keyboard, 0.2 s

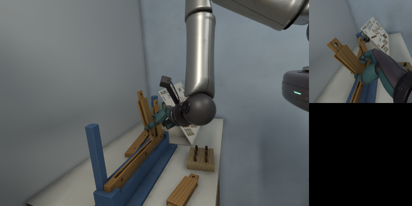R -30 191 562, -77 53 36, 37 -8 93, 37, tips 15 20 124, 24 71 125, 5 72 125, -10 43 56, -22 42 51. Base. Camera 377, -2 21 98, 100 9 0

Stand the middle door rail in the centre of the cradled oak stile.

> a15 f10 s5 e2 j5 x15
